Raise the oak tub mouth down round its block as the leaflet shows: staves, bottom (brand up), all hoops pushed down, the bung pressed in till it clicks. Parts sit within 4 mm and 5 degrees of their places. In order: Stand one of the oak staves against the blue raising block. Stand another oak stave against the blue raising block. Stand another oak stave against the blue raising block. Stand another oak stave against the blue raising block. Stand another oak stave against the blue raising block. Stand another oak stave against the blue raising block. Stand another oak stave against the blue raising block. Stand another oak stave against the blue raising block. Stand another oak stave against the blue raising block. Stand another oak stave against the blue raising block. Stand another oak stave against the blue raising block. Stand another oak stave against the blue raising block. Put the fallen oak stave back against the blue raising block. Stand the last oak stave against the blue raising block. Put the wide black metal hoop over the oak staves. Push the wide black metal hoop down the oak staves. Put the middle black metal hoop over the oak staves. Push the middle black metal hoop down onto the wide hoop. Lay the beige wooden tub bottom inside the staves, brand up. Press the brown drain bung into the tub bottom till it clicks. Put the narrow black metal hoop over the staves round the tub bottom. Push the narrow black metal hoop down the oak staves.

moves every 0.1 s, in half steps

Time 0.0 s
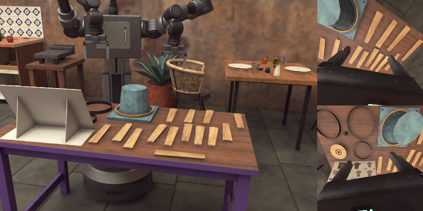C519 R411578658500600500600500506110e359471670 L518588648500600500600500505110e560504690

hold
B500500498
B500500494
B500500488
B500500481
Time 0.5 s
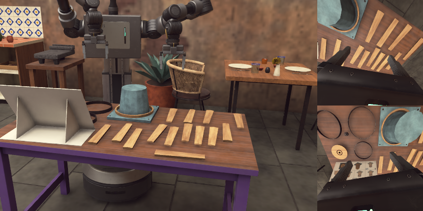C519 R409578659500600500600500503110e358471671 L516588645500600500600500503110e559504687

B500500475
B500500469
R498500500 L498500500 B500500463
L498500500 B500500457
B500500452
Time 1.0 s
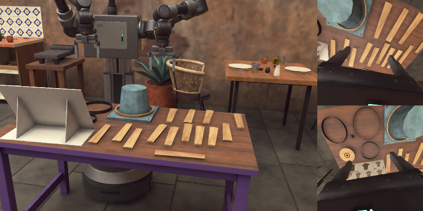C519 R397578662500600500599500490110e348471680 L500588634500600500599500490110e550504671

B500500448
R498500502 L498498500 B500500442
B500500438
B500500435
L498500500 B500500429
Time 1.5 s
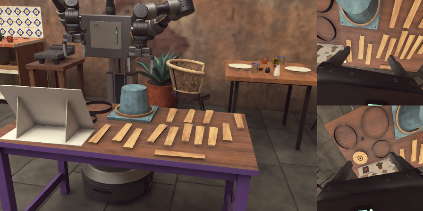C519 R376578670500600500595500468110e334471698 L471588620500600500595500467110e529504646

B500500426
B500500423
B500500421
B500500418
R499500503 B500500417
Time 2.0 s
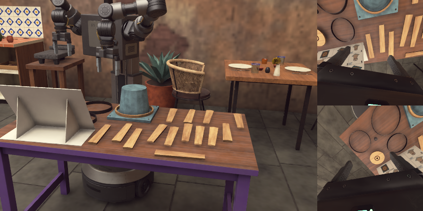C519 R354578688500600500581500441110e322471727 L429588612500600500581500441110e493504620

B500500415
B500500414
B500500413
B500500414
B500500414
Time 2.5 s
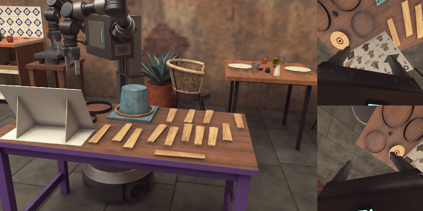C519 R336578714500600500558500419110e318471761 L384588618500600500558500418110e447504605

B500500415
B500500417
B500500416
B500500420
B500500423
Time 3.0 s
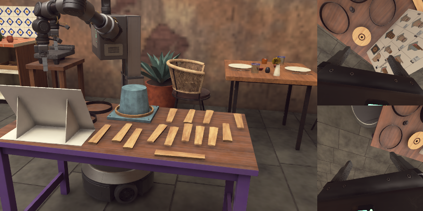C519 R328578743500600500531500405110e325471793 L344588636500600500530500405110e400504606

B500500426
B500500428
R500498500 B500500433
B500500436
B500500443
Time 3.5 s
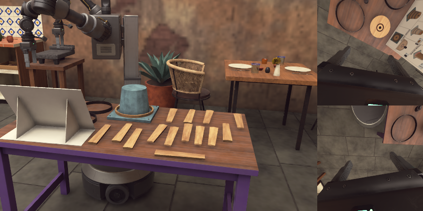C519 R328578767500600500506500400110e339471817 L317588661500600500505500400110e362504617

B500500447
B500500451
R500500498 B500500456
B500500463
L502500498 B500500469
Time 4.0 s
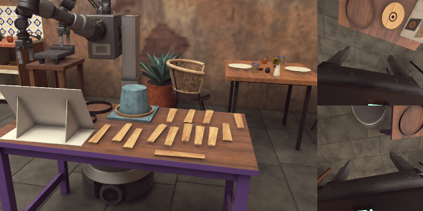C519 R331578783500600500489500401110e351471831 L303588679500600500489500401110e339504630

B500500474
B500500479
B500500486
R500500498 L500500498 B500500492
B499500498
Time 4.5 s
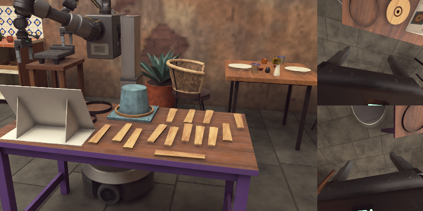C519 R333578788500600500483500401110e356471836 L299588686500600500483500401110e331504636

B493500500
B485500501
B477500500
B469500500
B462500500
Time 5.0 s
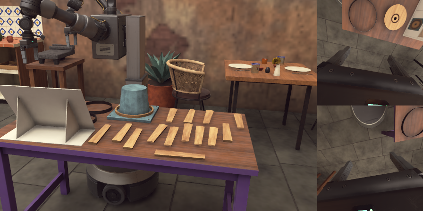C519 R344578786500600500483500401110e366471834 L310588684500600500483500401110e340504634

L504498500 B455500500
B449500500
B443500500
B438500499
B433500499
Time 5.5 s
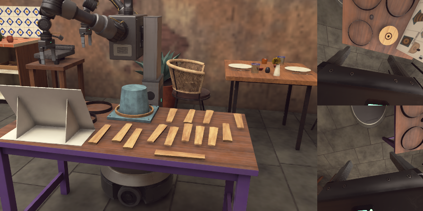C519 R374578781500600500483500401110e394471830 L340588679500600500483500401110e368504630

B431500499
B430500500
B428500500
B429500500
B429500499
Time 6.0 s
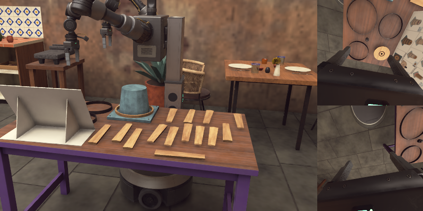C519 R412578775500600500483500401110e431471823 L377588673500600500483500401110e405504623

B431500499
B434500499
B438500499
B443500500
B449500500
